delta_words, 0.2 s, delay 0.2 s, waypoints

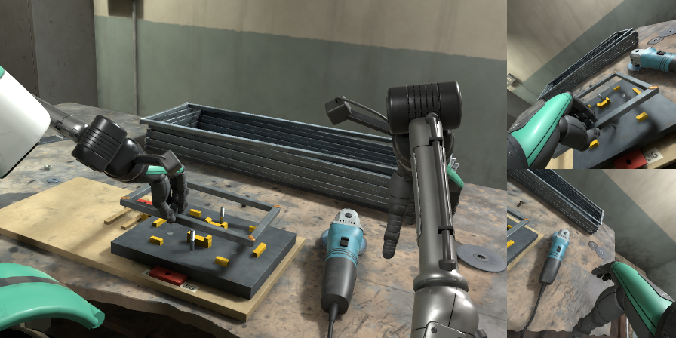R 226 297 583, -1 100 1, 56 0 83, 96, tips 15 -12 123, 21 106 124, 4 106 125, -13 107 122, -28 104 102. L -114 378 764, 16 97 20, -40 25 -89, 7, tips 15 -35 123, 22 -58 127, 4 -57 125, -12 -56 122, -27 -57 109. Base. Camera 500, 2 35 94, 100 -7 0

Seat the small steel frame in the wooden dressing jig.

R left 1 near 1t500500500 L left 1 down 9 near 3 tipaway 1 cw 3 tipright 4 close 7t499461480i497534480m501513493r501509496l500500500 B500499500
